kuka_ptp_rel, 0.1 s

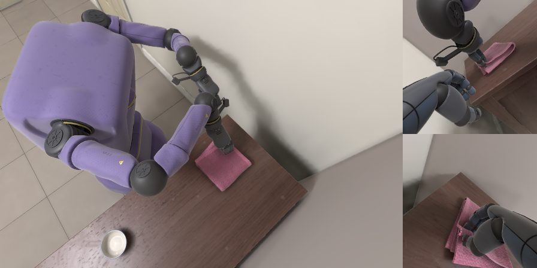R joints 123 30 -107 97 73 -102 125, 627 -223 29, -1 0 -100, 47 -88 0, 4, tips 18 33 103, 26 53 105, 7 53 105. L joints 85 9 -56 100 46 -81 29, 587 -63 66, 12 -13 -98, -70 70 -17, 27, tips 17 -19 106, 26 -61 107, 7 -61 107. Torso joints 139. Camera 564 -497 776, -2 40 -92, 100 -3 -4

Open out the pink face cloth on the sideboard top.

R: GRIP(0.0)
R: SET_thumb({thumb_x 0.0, thumb_y 1.9, thumb_z 0.0})
R: SET_index({index_x 0.0, index_y -1.7, index_z -0.1})
R: SET_middle({middle_x 0.0, middle_y -1.4, middle_z 0.0})
L: GRIP(26.6)
